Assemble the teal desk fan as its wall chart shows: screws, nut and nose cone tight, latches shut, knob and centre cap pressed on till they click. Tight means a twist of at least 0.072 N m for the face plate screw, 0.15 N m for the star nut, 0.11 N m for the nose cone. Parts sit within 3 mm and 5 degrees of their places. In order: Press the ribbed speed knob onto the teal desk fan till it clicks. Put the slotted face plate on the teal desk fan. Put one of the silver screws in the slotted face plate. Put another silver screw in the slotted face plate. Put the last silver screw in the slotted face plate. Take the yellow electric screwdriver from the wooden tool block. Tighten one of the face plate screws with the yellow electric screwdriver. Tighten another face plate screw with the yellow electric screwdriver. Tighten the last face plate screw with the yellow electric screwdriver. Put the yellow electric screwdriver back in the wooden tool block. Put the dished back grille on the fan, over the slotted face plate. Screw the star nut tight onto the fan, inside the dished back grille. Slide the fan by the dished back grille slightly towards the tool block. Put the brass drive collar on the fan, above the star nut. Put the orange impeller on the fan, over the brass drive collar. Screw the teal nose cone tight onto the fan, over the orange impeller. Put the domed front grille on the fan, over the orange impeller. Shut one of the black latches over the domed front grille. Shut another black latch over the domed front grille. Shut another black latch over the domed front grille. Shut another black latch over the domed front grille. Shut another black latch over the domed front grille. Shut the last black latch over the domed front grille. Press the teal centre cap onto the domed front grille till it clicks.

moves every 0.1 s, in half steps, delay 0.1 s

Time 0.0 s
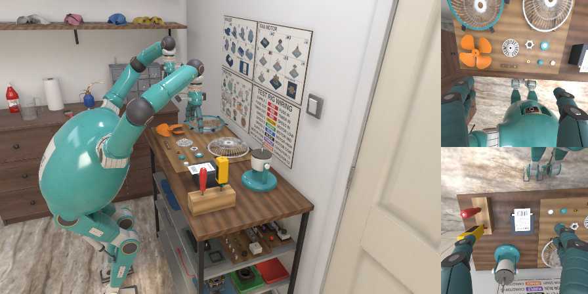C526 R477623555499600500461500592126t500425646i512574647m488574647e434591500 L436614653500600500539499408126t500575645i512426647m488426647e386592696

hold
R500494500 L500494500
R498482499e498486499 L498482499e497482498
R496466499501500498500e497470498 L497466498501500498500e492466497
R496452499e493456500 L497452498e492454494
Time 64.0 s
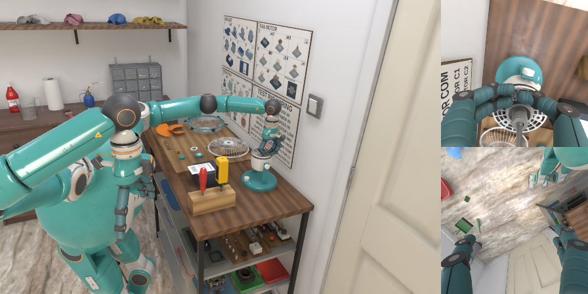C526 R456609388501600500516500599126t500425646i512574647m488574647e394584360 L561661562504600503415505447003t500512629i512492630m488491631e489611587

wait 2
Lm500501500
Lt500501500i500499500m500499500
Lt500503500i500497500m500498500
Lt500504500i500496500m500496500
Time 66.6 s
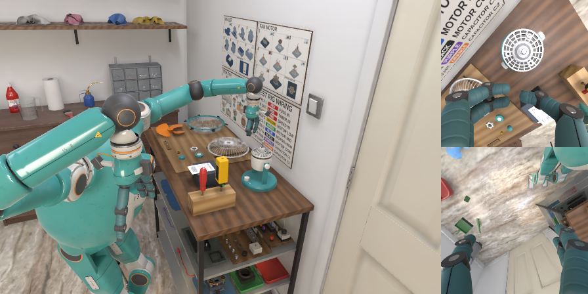C526 R456609388501600500516500599126t500425646i512574647m488574647e394584360 L536642580502600505470505405013t500516630i512486630m488486631e467600612

L411516566500450500500
L411518566500450502500
L412518564498450502500
L414516564498450500500
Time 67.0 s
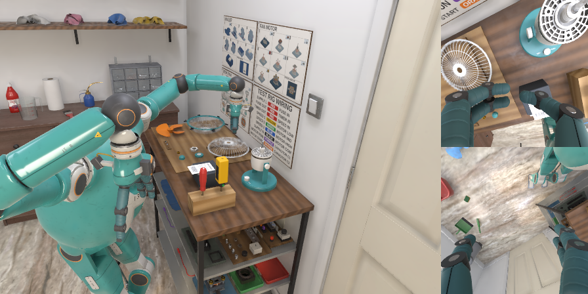C526 R455609388501600500516500599126t500425646i512574647m488574647e394584360 L517646594500600505506505400013t500516630i512486630m488486631e446594623

L414516564500452500500
L414520564500452502500
L414522564500452500500e406462499
L414526564500450500500
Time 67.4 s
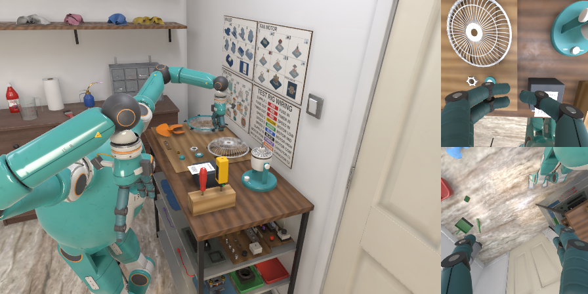C526 R455609388501600500516500599126t500425646i512574647m488574647e394584360 L498650608498600504541504409013t500516630i512486630m488486631e425585625

L416532562500450500500
L416536562500450500500
L418538563500452500500
L418538561500452500500
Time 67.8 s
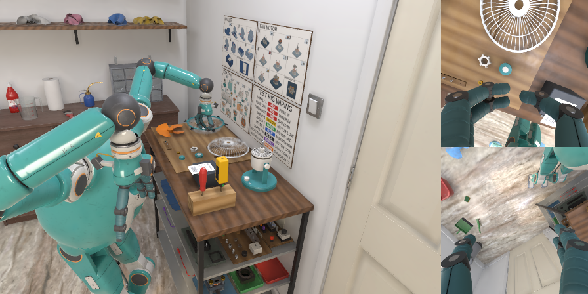C526 R455609388501600500516500599126t500425646i512574647m488574647e394584360 L480658622498600503572504430013t500516630i512486630m488486631e408578621

L418538561500452500500e449482483
L418538559500452500500e455488484
L418540561500450500500e461490484
L416542560500450500500
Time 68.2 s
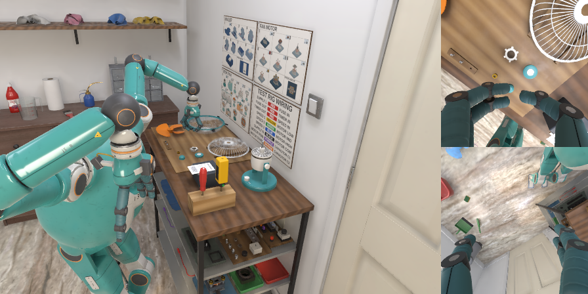C526 R456609388501600500516500599126t500425646i512574647m488574647e394584360 L463666634497600501592504460013t500516630i512486630m488486631e399575617

L418538561502452500500
L418538561502452500500
L418540561502452500500
L420544559500452500500
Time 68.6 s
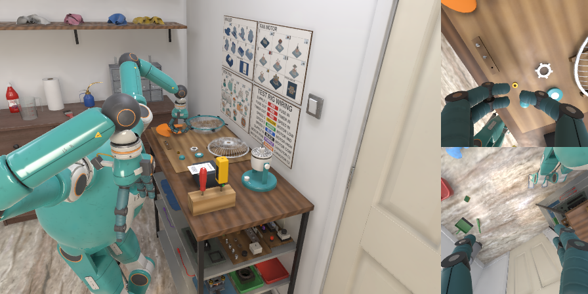C526 R456609388501600500516500599126t500425646i512574647m488574647e394584360 L445675648497600500600503496013t500516630i512486630m488486631e394574616

L424548555500452500500e517500508
L440556545502456500500e537502514
L455562532502462500500
L476562518502474500500
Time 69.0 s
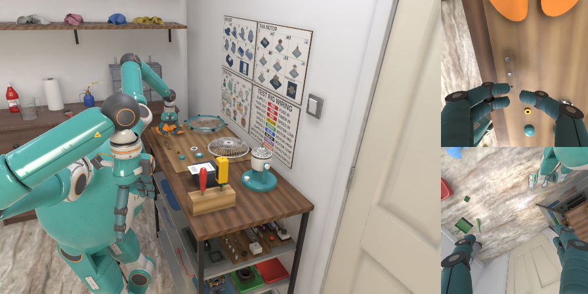C526 R455609388501600500516500599126t500425646i512574647m488574647e394584360 L431686658497600499595503530013t500516630i512486630m488486631e400576619

L491552507502486500500
L498532502
hold
hold
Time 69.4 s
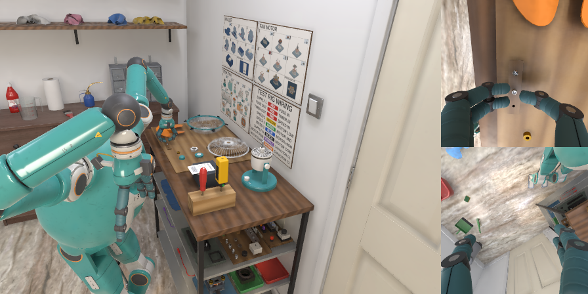C526 R456609388501600500516500599126t500425646i512574647m488574647e394584360 L429695660497600499592503539013t500516630i512486630m488486631e403579621

hold
L500510500498500500500
L498520498
L500520498
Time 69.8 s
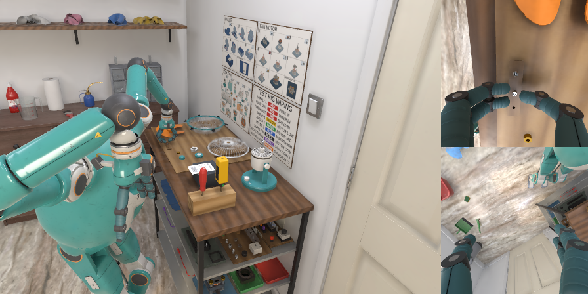C526 R456609388501600500516500599126t500425646i512574647m488574647e394584360 L428697660497600499592503539013t500516630i512486630m488486631e404580622

L500514498
L500506500
hold
hold
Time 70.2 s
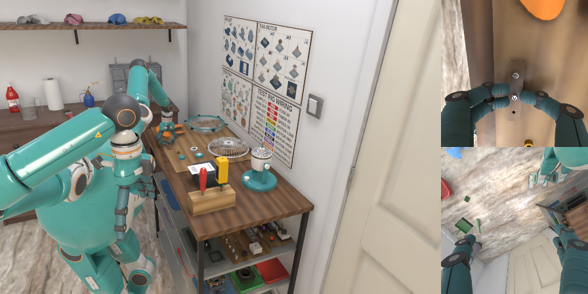C526 R456609388501600500516500599126t500425646i512574647m488574647e394584360 L428699660497600499592503539013t500516630i512486630m488486631e405581623

L498504500
L498508500
hold
hold
L500502500
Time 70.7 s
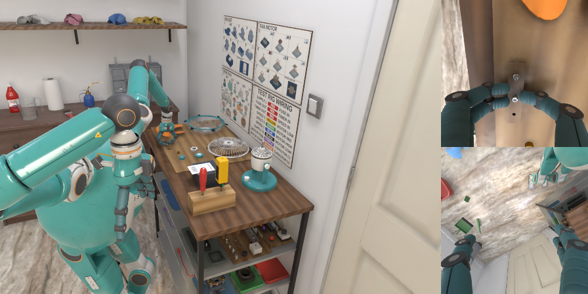C526 R456609388501600500516500599126t500425646i512574647m488574647e394584360 L428700660497600499592503539013t500515629i512486630m488486631e405582623

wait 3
L500500500t500496500i500504500m500505499
hold
Lt500496500i500504500m500505500
Lt500496500i500505500m500505500
Lt500499500m500502500
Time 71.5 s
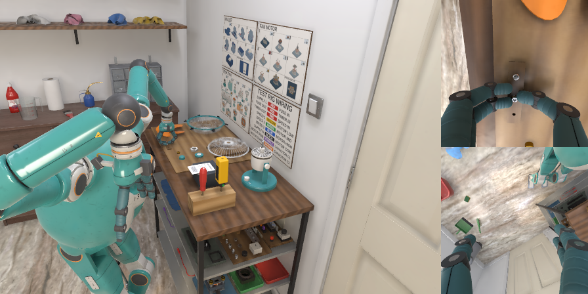C526 R456609388501600500516500599126t500425646i512574647m488574647e394584360 L428700660497600499592503539004t500511629i512490630m488491631e405582623

Lt500502500i500505500m500499500
Lt500501500i500502500m500501499
Li500499500
Lt500499500
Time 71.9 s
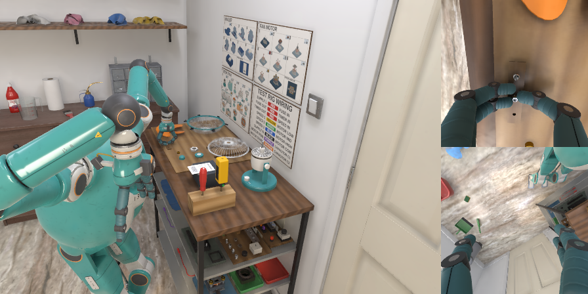C526 R456609388501600500516500599126t500425646i512574647m488574647e394584360 L428700660497600499592503539003t500512629i512493630m488491631e405582623

hold
hold
L500500500
L500498500
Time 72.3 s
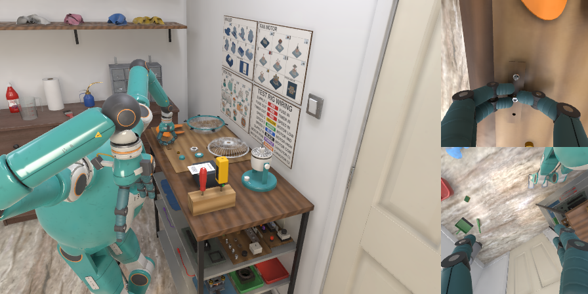C526 R456609388501600500516500599126t500425646i512574647m488574647e394584360 L428700660497600499592503539003t500512629i512492630m488491631e405582623

L500496500
L500494500
Lm500501500
hold
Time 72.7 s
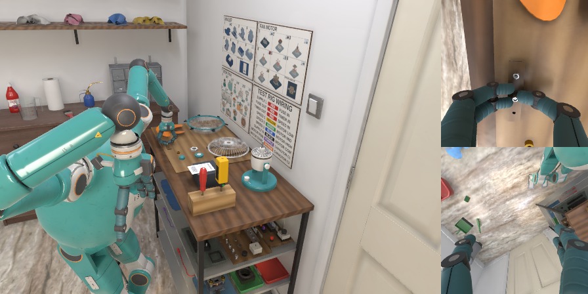C526 R456609388501600500516500599126t500425646i512574647m488574647e394584360 L428699660497600499592503539003t500512629i512492630m488491631e405581623

hold
L500478500
L507456495
L531452475500494500500
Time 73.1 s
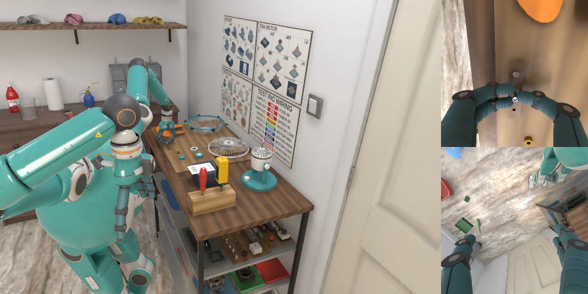C526 R456609388501600500516500599126t500425646i512574647m488574647e394584360 L429694659497600499592503539003t500512629i512492630m488491631e403578621

L561460454500490500500
L580466439500486500500e515474485
L585470434500484500500e519480490
L587472432500484500500e525484492
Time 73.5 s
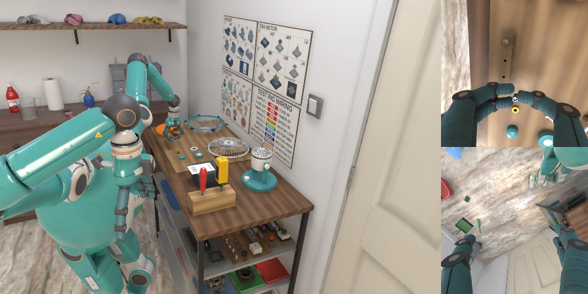C526 R456609388501600500516500599126t500425646i512574647m488574647e394584360 L444687647497600499588503547003t500512629i512492630m488491631e406572618

L587472430498484500500e526488496
L587472430498482500500e528496499
L587472432500482500500e528500503
L587474432500484500500
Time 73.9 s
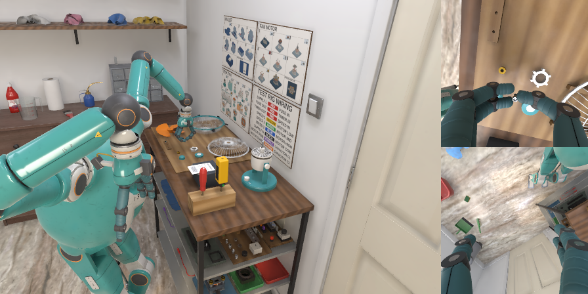C526 R456609388501600500516500599126t500425646i512574647m488574647e394584360 L462680632496600498582504558003t500512629i512492630m488491631e412571617

L587472434498484498500
L587474430498482500500
L587472432500482500500
L587472432500484500500
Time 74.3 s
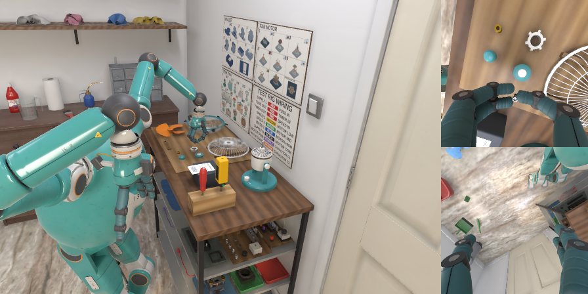C526 R456609388501600500516500599126t500425646i512574647m488574647e394584360 L480674618497600498574504567003t500512629i512492630m488491631e420574620

L589472430498484498500
L587474432498482500500
L587474432500482500500
L585474432500484500500
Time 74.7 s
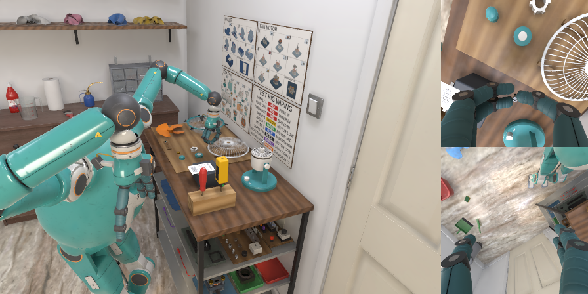C526 R455609388501600500516500599126t500425646i512574647m488574647e394584360 L499668603497600497565504576003t500512629i512492630m488491631e432587624

L585472430500484500500
L587472430500484500500e591584493
L589472430500484498500
L587472430500484498500
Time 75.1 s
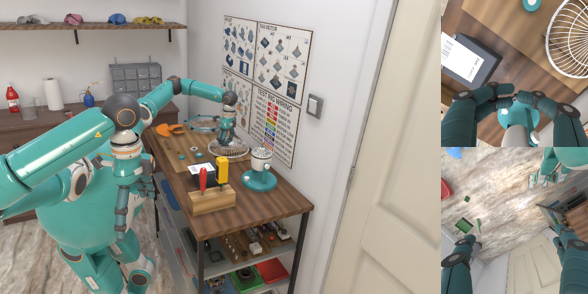C526 R456609388501600500516500599126t500425646i512574647m488574647e394584360 L517661588498600496556505583003t500512629i512492630m488491631e452604623

L583474431500484500500
L581474433500484500500
L578478437500484500500
L567484446500486500500
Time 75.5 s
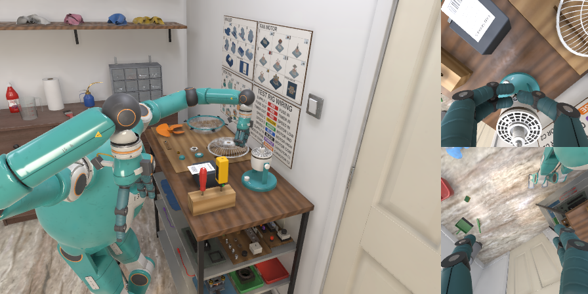C526 R456609388501600500516500599126t500425646i512574647m488574647e394584360 L535656574497600495545505589003t500512629i512492630m488491631e471613610

L556494455502490498500
L537508469502494498500
L522520482
L511516493
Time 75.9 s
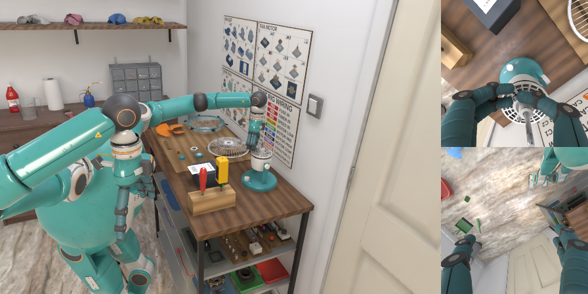C526 R456609388501600500516500599126t500425646i512574647m488574647e394584360 L544657567497600496540505591003t500512629i512492630m488491631e480615602

hold
hold
hold
L498500498
L496502496
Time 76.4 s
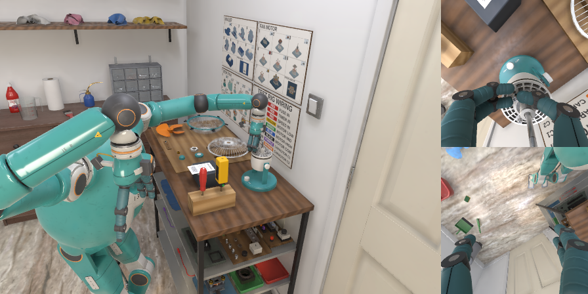C526 R455609388501600500516500599126t500425646i512574647m488574647e394584360 L544658566498600496540504591003t500512629i512492630m488491631e480615601

L496504498
L498504500
L500504500
hold
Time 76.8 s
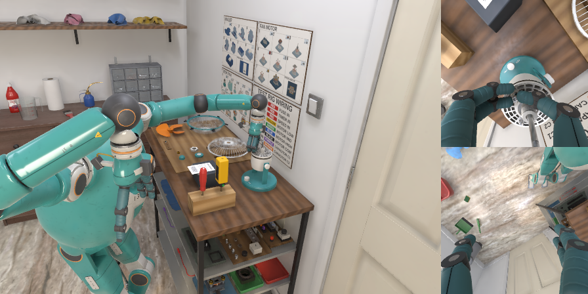C526 R456609388501600500516500599126t500425646i512574647m488574647e394584360 L543658566498600496540505591003t500512629i512492630m488491631e480615602

hold
hold
L502502500
L502504500
L502504500
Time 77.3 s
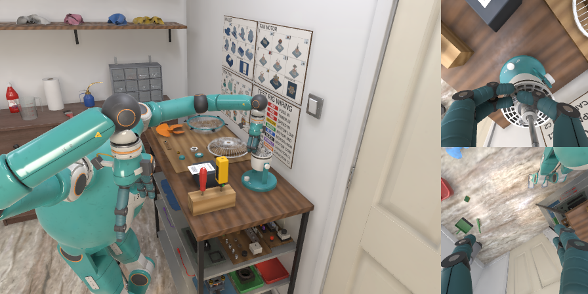C526 R456609388501600500516500599126t500425646i512574647m488574647e394584360 L544659566498600496541505591003t500512629i512492630m488491631e480616602

L500504500
L500504500
L500504500
hold
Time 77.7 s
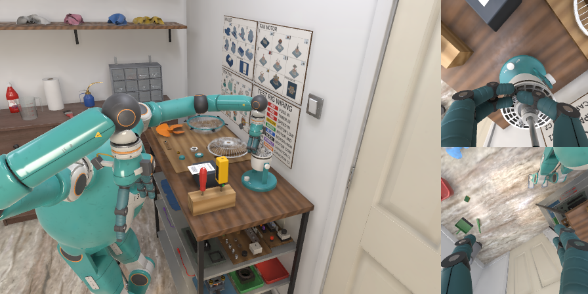C526 R456609388501600500516500599126t500425646i512574647m488574647e394584360 L544660566498600496540505591003t500512629i512492630m488491631e480616602

L500502500
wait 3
L500502500
L500504500
L500504500
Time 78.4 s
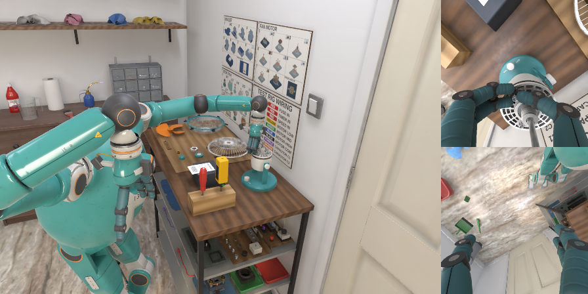C526 R456609388501600500516500599126t500425646i512574647m488574647e394584360 L544660566498600496540505591003t500512629i512492630m488491631e480616602

L500504500
hold
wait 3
Lt500501500i500499500m500499500
Lt500503500i500497500m500497500
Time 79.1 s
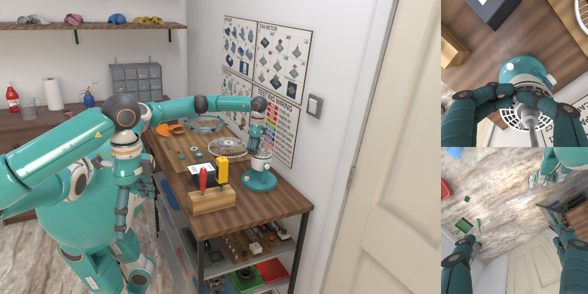C526 R455609388501600500516500599126t500425646i512574647m488574647e394584360 L544661566498600496540504591003t500512629i512492630m488491631e480616602

Lt500504500i500496500m500496500
Lt500504500i500496500m500496500
hold
Lt500503501
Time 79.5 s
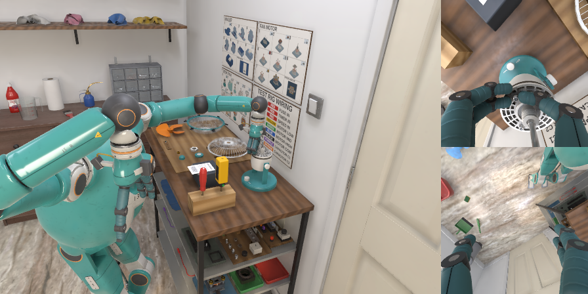C526 R455609388501600500516500599126t500425646i512574647m488574647e394584360 L544661566498600496541505591011t500515629i512488630m488487631e480617602

hold
hold
L483488514t500502501
L463480531500504500500
L443488551498508500500t500499500i500499500m500499500
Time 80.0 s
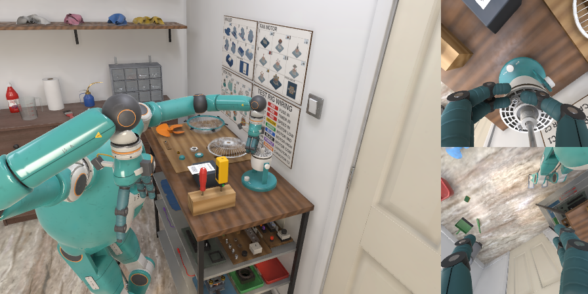C526 R456609388501600500516500599126t500425646i512574647m488574647e394584360 L540659569498600496541504591014t500518630i512487630m488487631e476615606

L426506563498512500500t500498500
L419518571500514500500
L417522571500516500500i500499500
L417522571500516502500
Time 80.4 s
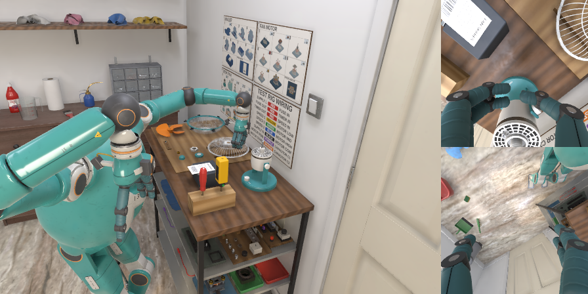C526 R456609388501600500516500599126t500425646i512574647m488574647e394584360 L524662583498600496550504586013t500516630i512486630m488486631e458610620

L417522571500516502500
L417522571500516500500
L417522573500516500500
L417522571500516502500
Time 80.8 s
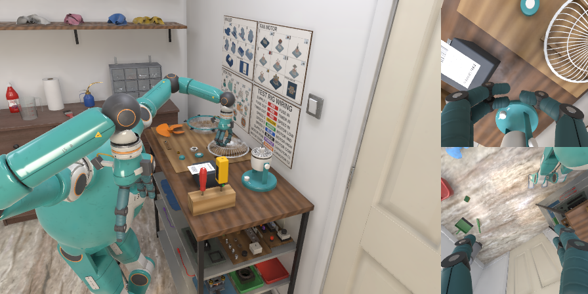C526 R455609388501600500516500599126t500425646i512574647m488574647e394584360 L506667599498600497560504580013t500516630i512486631m488486631e438594625

L417522571500514502500
L419522571500514500500e438426478
L419520571500516500500e444442479
L417522571498516500500
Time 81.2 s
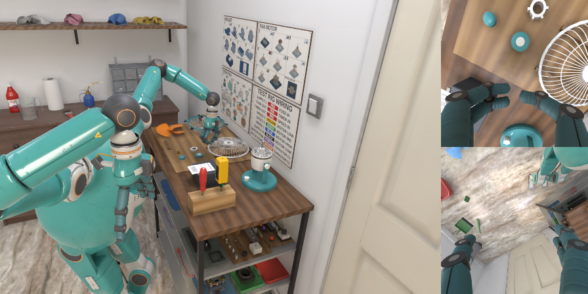C526 R456609388501600500516500599126t500425646i512574647m488574647e394584360 L488672614497600497569504572013t500516630i512486631m488486631e425578621

L415522570500516500500
L415522572500516500500
L417522571500516500500
L417522571500516500500
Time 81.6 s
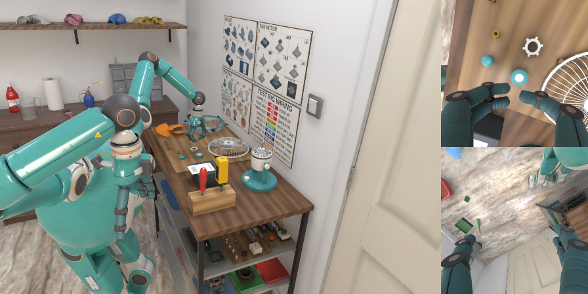C526 R456609388501600500516500599126t500425646i512574647m488574647e394584360 L470677629498600497577504564013t500516630i512486631m488486631e416571617

L417522569502516502500
L417522571502516502500e470504501
L417522571500516500500
L417524571500516500500
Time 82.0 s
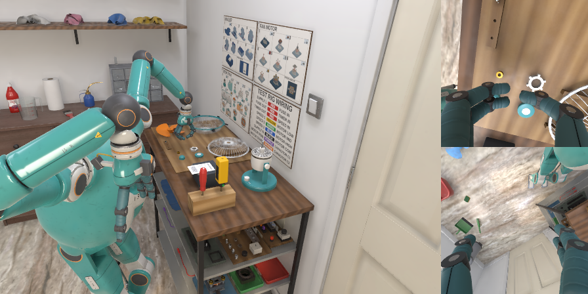C526 R456609388501600500516500599126t500425646i512574647m488574647e394584360 L453682644497600497583504555013t500516630i512486631m488486631e410571617

L415524570502516500500
L417522569500516500500
L421522567500516500500
L428526561500514502500
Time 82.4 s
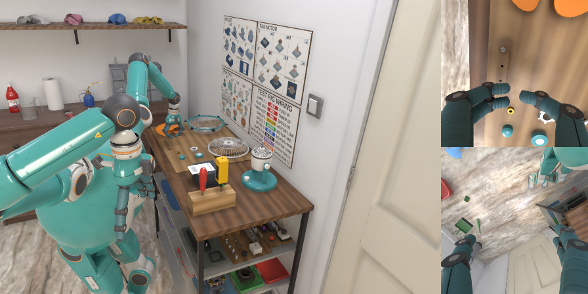C526 R456609388501600500516500599126t500425646i512574647m488574647e394584360 L435687659498600498589503545013t500516630i512486631m488486631e405575619

L437532552502512502500e488534517
L456538536502510500500
L476540522
L489526509
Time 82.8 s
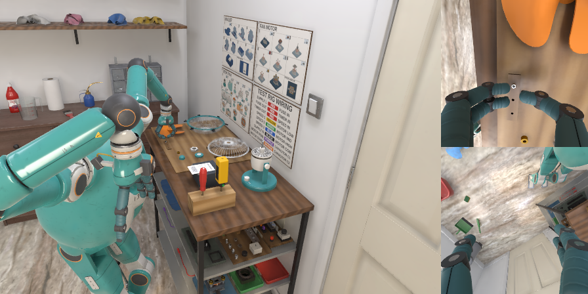C526 R455609388501600500516500599126t500425646i512574647m488574647e394584360 L425695667497600498592503539013t500516630i512486631m488486631e404582623

hold
L500500500
hold
L500502500
L500508500
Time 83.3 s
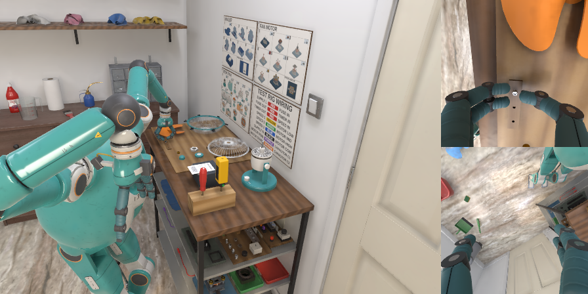C526 R456609388501600500516500599126t500425646i512574647m488574647e394584360 L425696668497600499592503539013t500516630i512486631m488486631e405582623

L500516500500500502500
L500516500
L502512500
hold
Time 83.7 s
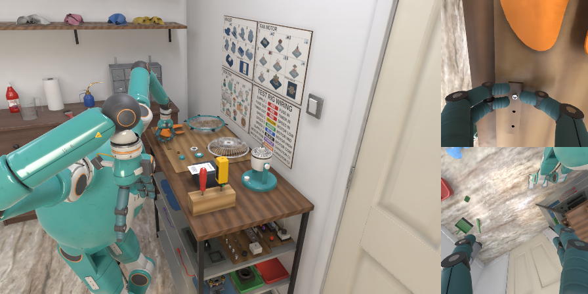C526 R456609388501600500516500599126t500425646i512574647m488574647e394584360 L425699668496600498592504539013t500516630i512486631m488486631e407584624

hold
L498500500
hold
hold
L500504500
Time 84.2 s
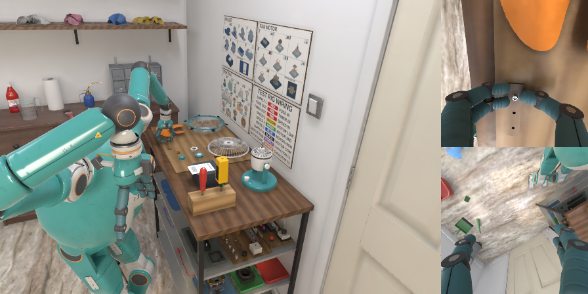C526 R456609388501600500516500599126t500425646i512574647m488574647e394584360 L425699668496600499592504539013t500516630i512486631m488486631e407584624

L500506502
hold
hold
hold
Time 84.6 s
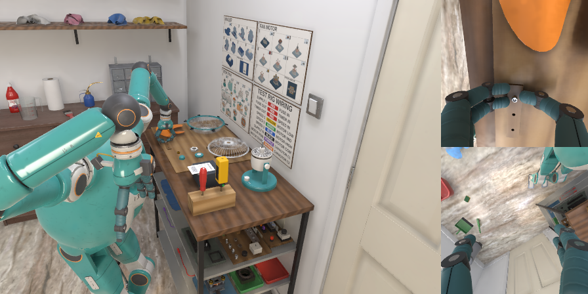C526 R456609388501600500516500599126t500425646i512574647m488574647e394584360 L425700668496600499592504539013t500516629i512486631m488486631e407585625

Lt500495500i500505500m500505500
hold
Li500505500m500505500
Lt500496500i500505500m500505500
Lt500502500i500505500m500501500
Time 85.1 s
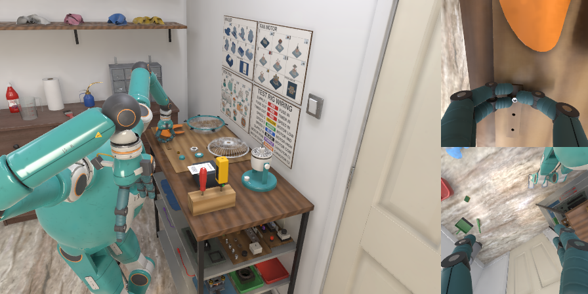C526 R456609388501600500516500599126t500425646i512574647m488574647e394584360 L425700668496600499592504539003t500511629i512491631m488490631e407585624

Li500505500
Lt500501500i500499500m500501499
Lt500498500i500498500m500502499
Lt500498500
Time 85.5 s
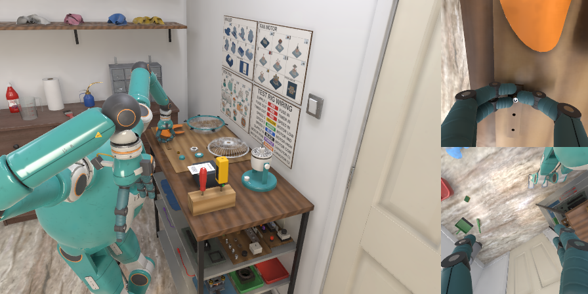C526 R456609388501600500516500599126t500425646i512574647m488574647e394584360 L425700668496600499592504539003t500512629i512493631m488491631e407585624

hold
hold
L500498500
L500496500
